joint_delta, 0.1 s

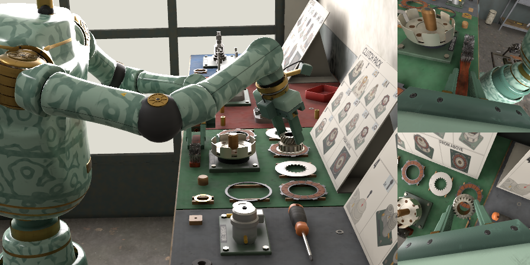R joints 87 25 -65 77 -141 100 -20, 644 -120 997, 32 22 -92, 58 -82 0, 47. L joints 26 55 -30 106 -94 78 -94, 420 190 867, 0 -83 -55, -100 1 0, 25. Torso joints 291. Base. Camera 470 -1547 1499, -2 95 -33, 100 1 -3

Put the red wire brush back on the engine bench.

R501501500502500501501483 L501524517513518513501484 B500500500
